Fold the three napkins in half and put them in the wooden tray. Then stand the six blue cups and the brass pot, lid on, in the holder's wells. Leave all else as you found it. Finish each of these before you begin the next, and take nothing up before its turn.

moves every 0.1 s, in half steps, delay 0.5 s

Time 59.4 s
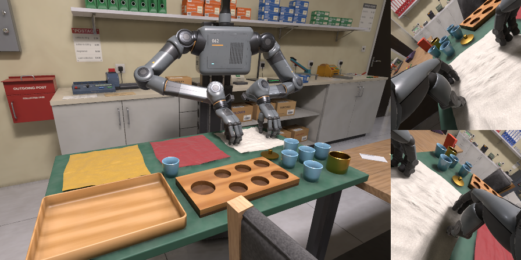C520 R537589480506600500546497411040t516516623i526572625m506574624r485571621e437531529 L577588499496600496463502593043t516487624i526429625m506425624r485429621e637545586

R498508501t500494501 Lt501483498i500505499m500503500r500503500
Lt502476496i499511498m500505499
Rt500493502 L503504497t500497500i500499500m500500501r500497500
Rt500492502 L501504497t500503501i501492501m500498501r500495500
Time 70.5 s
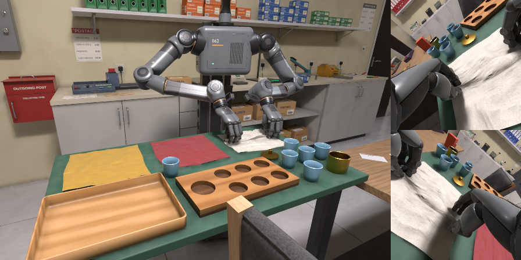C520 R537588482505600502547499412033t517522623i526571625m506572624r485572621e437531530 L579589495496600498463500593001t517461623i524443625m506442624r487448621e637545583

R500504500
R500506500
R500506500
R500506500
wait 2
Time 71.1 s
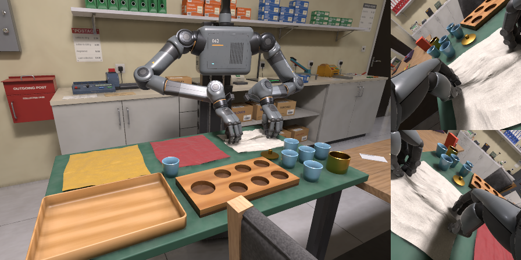C520 R537588481505600502547499412033t517522623i526571625m506572624r485572621e437531530 L579588495495600498463500593002t517462623i524444625m506442624r487448621e637545583

Rt500500501
Rm500500501
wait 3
R499506503t500496500i500503500m500504500r500503500
R498506505t500499500i500500501m500502500r500499500
R499506507t500492500i500505500m500507500r500505500
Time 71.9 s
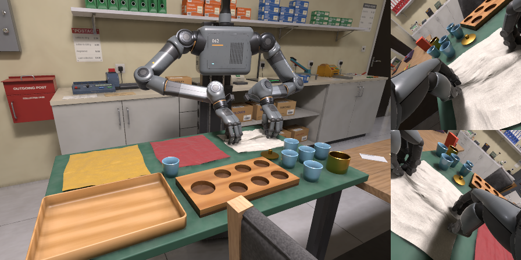C520 R537589481505600502547499412033t517522624i526571625m506571625r485572621e437531530 L579588495496600498463500593002t517462623i524444625m506441624r487448621e637545583

R497506508t500494500i500501500m500505500r500501500
R495506509t500489500i500505500m500508500r500505500
R495506509i500502500r500502500
R495506509t500487500i500505500m500508500r500505500
R495506509i500503500r500503500
R495506509t500486500i500505500m500508500r500505500
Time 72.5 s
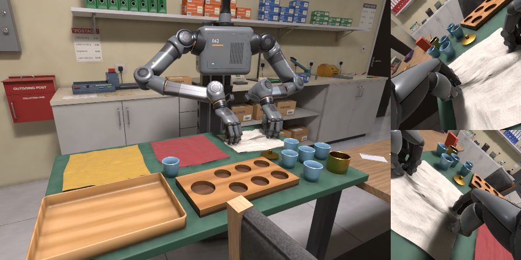C520 R536589482505600501547499412036t517522624i526574625m506575625r485574621e436531531 L579588495496600498463500593002t517462623i524444625m506442624r487448621e637545583

R497506508t500488500i500503500
R497506508t500485499i501506500m500508500r499506500
R495506509t500483498i501508500m500510500r499508500
Rt500485498m500509500
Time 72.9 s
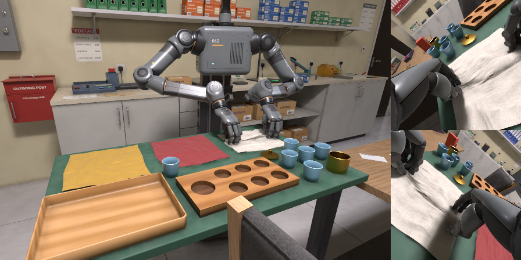C520 R536589483505600501547499412049t517515623i526578625m506582624r485579621e435531532 L579588495495600498463500593002t517462623i524444625m506442624r487448621e637545583

Rt500493499
Rt500506501
R500504500503502501500t500510502
Rt500509502m500504501
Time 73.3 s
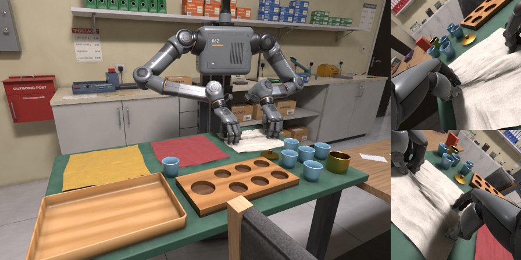C520 R535589485505600501547499412066t517504623i527584625m506589624r484584621e435531532 L579588495495600498463500593002t517462623i524444625m506442624r487448621e637545583

R499504498i500499500m500501501r500498500
R500500500500500500500t500513501i500494500m500496501r500496500
R501498497t500519500i499490500m500493500
R501494497504500500500t500514500i500493500m500494500
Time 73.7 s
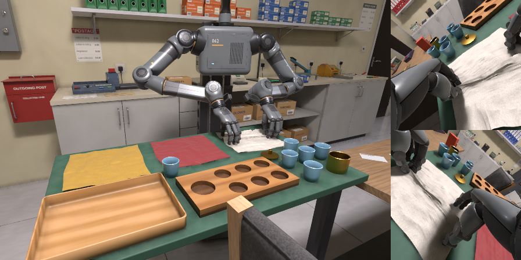C520 R535589486505600501547499412078t517496623i527589625m506592624r484589621e434531533 L579588495496600498463500593002t517462623i524444625m506441624r487448621e637545583

R503490492505498502500t500510499i500495500m500494500r500495500
R505490487t500507499i500494499m500492500r501491500
R507494486t500495499i500500499m500498500r500498500
R505498491t500494500i500502500m500497500r500499500
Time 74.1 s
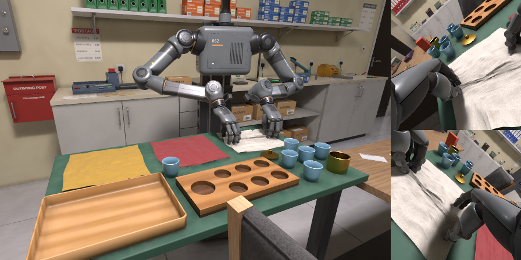C520 R535589486505600501546499411067t517505624i527586625m506591625r484587621e434531533 L579589495496600498463500593002t517462623i524444625m506441624r487448621e637545583

hold
hold
L500500500
Rt500499500
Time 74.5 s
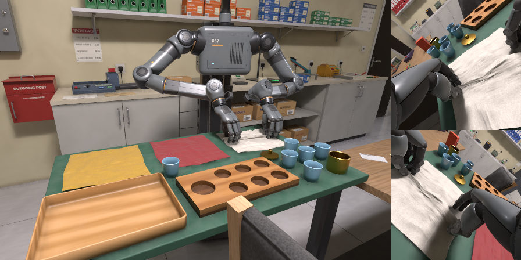C520 R535587484504600504547501412043t517520623i526577624m506582624r484580621e436530530 L579589495496600498463500593002t517462623i524444625m506442624r487448621e637545583

hold
hold
hold
R503504497
R504508494
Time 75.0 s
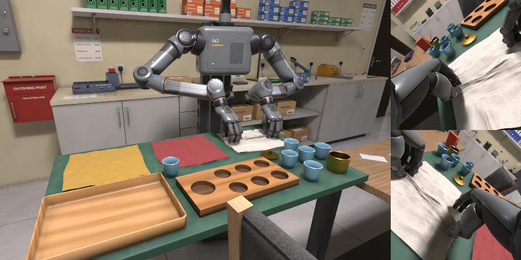C520 R536587483504600504547501412052t517513624i527581625m506581624r484581621e436530530 L579588495495600499463500593002t517462623i524444625m506441624r487448621e637545583

hold
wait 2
R500502500
hold
R500504500
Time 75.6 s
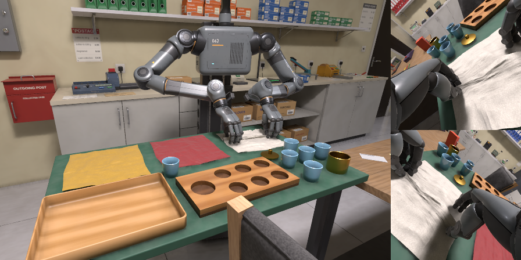C520 R536588482504600504547501412052t517513624i527581625m506581624r484581621e437531530 L579588495495600499463500593002t517462623i524444625m506441624r487448621e637545583

R500506500
R500506500
R500506500
hold
Rm500501501
hold
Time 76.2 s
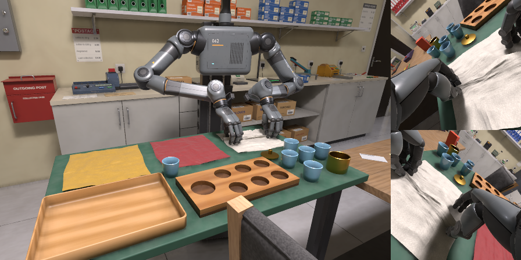C520 R536588482504600504547501412052t517513624i527581625m506581624r484581621e437531530 L579588495495600499463500593002t517462623i524444625m506441624r487448621e637545583

hold
Rt500503500i500499500m500500501r500495500
Rt500507500i500496500m500499500r501494500
R499506503t500502500i500499500r500497500
Rt500499500r500502500
Rt500499500i500499500m500498501r500502500
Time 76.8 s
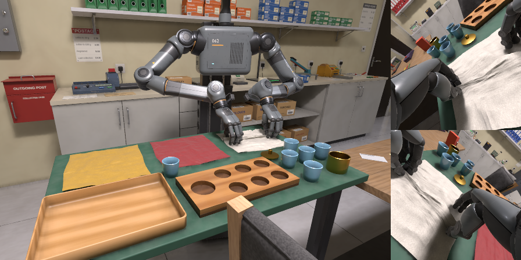C520 R536589482504600503547501412051t517513624i527581625m506580624r484581621e437531530 L579588495495600499463500593002t517462623i524444625m506441624r487448621e637545583

Ri500499500
R500506504t500503500i500498500m500500501r500496500
R498506505t499500500i500499500m500498500r500500499
Rt500501500m500499500r500498500
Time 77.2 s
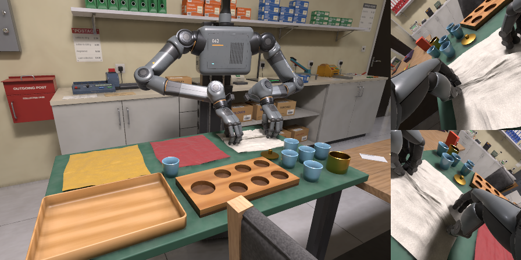C520 R536589482504600503547500412047t517516624i526579625m506580624r485577621e437531530 L579588495495600499463500593002t517462623i524444625m506441624r487448621e637545583

Rt500504500i500497500m500497500r500497500
Rt500501500i500499500m500498500r500500501
R498506505t500502500i500498500m500499500r500498500
Rt500505499i500497499m500497500r500497500
Rt500500499i500499500m500495500r500500499
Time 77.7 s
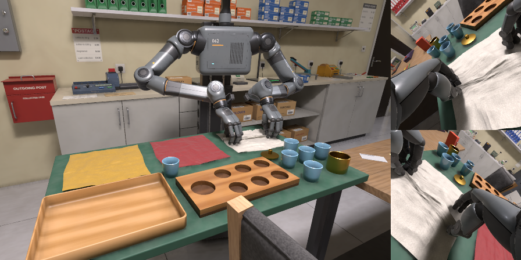C520 R536589482504600502547500412046t517517624i526577625m506581625r485576621e437531530 L579588495495600499463500593002t517462623i524444625m506441624r487448621e637545583

Rt500499500m500499500r500501500
Rt500502500i500499500m500499500r500499500
Rt501507500i500496500m500498500
Ri500496499
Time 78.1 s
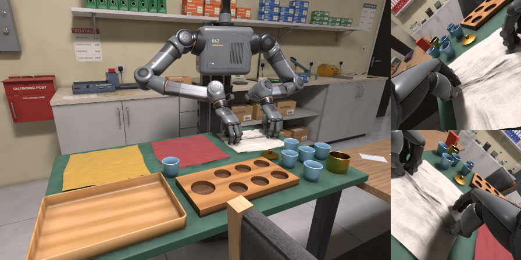C520 R536589482504600503547500412044t517519624i526576625m506581624r485575621e437531530 L579588495495600499463500593002t517462623i524444625m506441624r487448621e637545583

R498506505t500498500i500501500m500495500r500501500
Ri500502500
Rt499498500i500501500m500499500r500499500
Rt500505500i500497500m500499500
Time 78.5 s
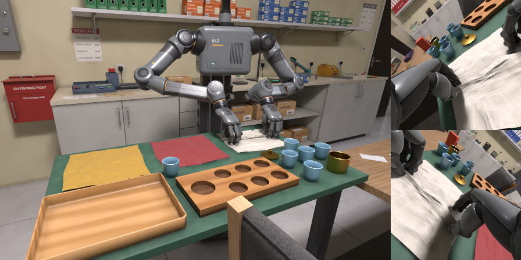C520 R536589482504600503547500412039t517522623i526573625m506582624r485573621e437531530 L579588495495600499463500593002t517462623i524444625m506441624r487448621e637545583

Rt500499500i500501500r500499500
Rt500503500i500499500m500498500r500499500
R499508503t500505499i500497500m500496500r500499500
hold
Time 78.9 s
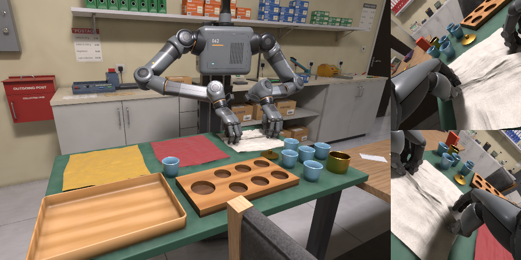C520 R536589483504600503547500412039t517521623i526573624m506581624r485573621e436531531 L579588495495600499463500593002t517462623i524444625m506441624r487448621e637545583

R498506505t500496500i500501500m500498500r500501500
Rt500497500i500501500m500500501r500499500
Rt500502500i500498500m500498500
Rt501507499i500496499m500497500
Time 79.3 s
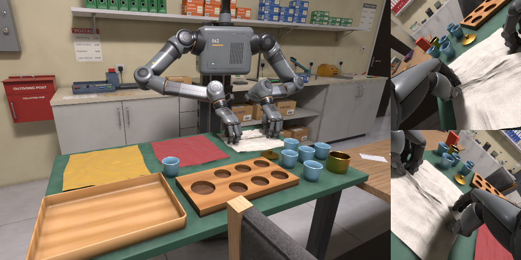C520 R536589483504600503547500412035t517525623i526571624m506581624r485571621e436531531 L579588495495600499463500593002t517462623i524444625m506441624r487448621e637545583

hold
Rt500496501i500501500m500500501r500501500
Rt500498501i500500501m500499500r500500501
Rt500502500i500498500m500498500
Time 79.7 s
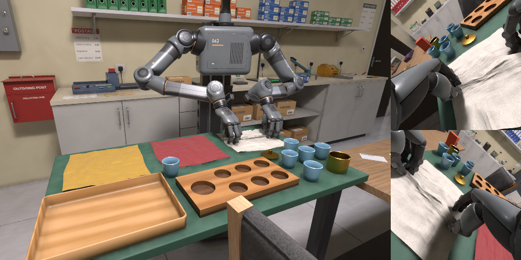C520 R536589483504600502547500412035t517525623i526570624m506582624r485571621e436531531 L579588495495600499463500593002t517462623i524444625m506441624r487448621e637545583

Rm500497500r500499500
R497506503
R498506505t500502499i500498500m500496500r500499499
hold
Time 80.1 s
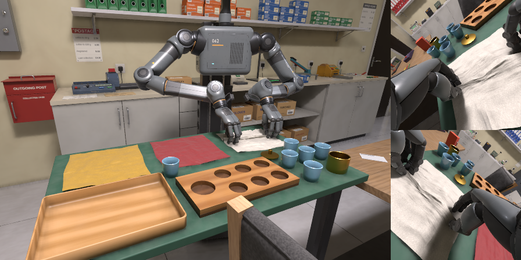C520 R536589483504600503547500412032t517527623i525569624m506582624r485571621e436531531 L579588495495600499463500593002t517462623i524444625m506441624r487448621e637545583

Rt500501500
R498508505
hold
R496506506t500501500r500499500
Rm500495500
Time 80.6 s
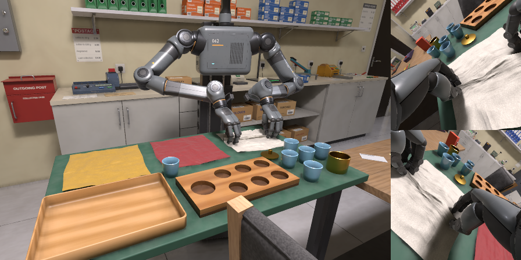C520 R536589483504600502547500412025t518532622i525565624m506582624r485569621e436531531 L579588495495600499463500593002t517462623i524444625m506441624r487448621e637545583

Ri500499500
hold
R498508505
Rt500501500
R496506506
